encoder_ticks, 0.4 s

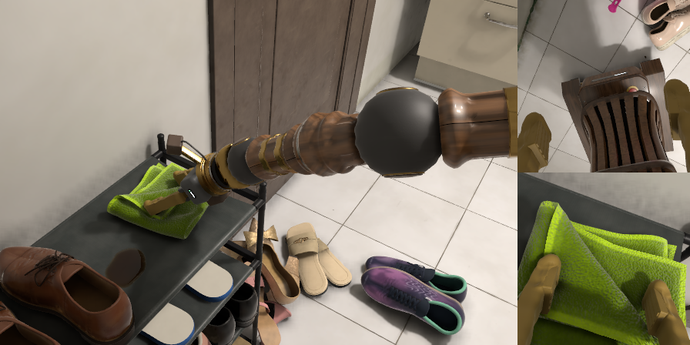R joints 77 18 -43 51 -26 23 -101, 563 -658 555, 60 -47 -64, -62 -79 -1, 74. L joints 118 -11 36 90 -45 -39 65, 430 -16 660, 0 0 -100, 0 -100 0, 100. Torso joints 201. Camera 569 50 1203, -18 -74 -65, -98 20 4
2927,2251,1557,2631,1749,2307,897,74,3386,1921,2453,3073,1531,1604,2790,100,201

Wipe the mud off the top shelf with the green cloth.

2912,2255,1561,2609,1750,2295,900,74,3384,1921,2453,3070,1531,1601,2789,100,201
